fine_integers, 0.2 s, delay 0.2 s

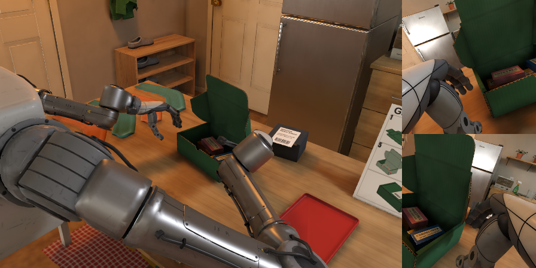R 680 -172 107, 28 39 -88, 93 11 35, 61, tips 12 13 133, 25 90 135, 6 90 135, -11 91 131. L 666 149 74, 26 -34 -90, -94 14 -33, 60, tips 12 -13 133, 25 -89 135, 7 -90 135, -12 -91 131. Base. Camera -106 -634 700, 67 55 -50, 65 -76 3
67954,-17182,10667,-19162,-23192,-7747,6123,1240,1256,13342,2475,8960,13533,631,9038,13507,-1126,9062,13142,66602,14901,7448,19364,-23576,6930,6042,1240,-1259,13346,2504,-8880,13520,680,-8963,13502,-1154,-9101,13133,0,0,0

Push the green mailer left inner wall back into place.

66599,-19686,11496,-19632,-23418,-7432,4794,1291,1876,13360,2477,8208,13534,638,8357,13509,-1125,8213,13144,66642,15133,9369,15923,-26600,5992,3768,1347,-2213,13346,2505,-7694,13525,679,-7743,13503,-1153,-7905,13137,-16,-9,-4
